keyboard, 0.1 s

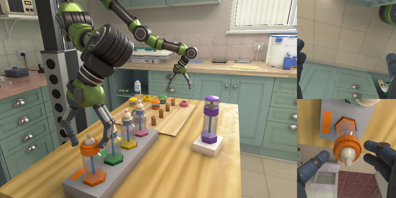R -153 254 423, 0 98 -19, 100 -2 -9, 55, tips 0 -36 145, 12 36 146, -12 35 146. L 203 367 1299, 0 100 0, -96 0 26, 126, tips 0 75 145, 12 -74 147, -12 -74 147. Base. Camera 1262, -1 33 94, 100 2 0

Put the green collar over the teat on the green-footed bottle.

R> d1 r14 w8 q3
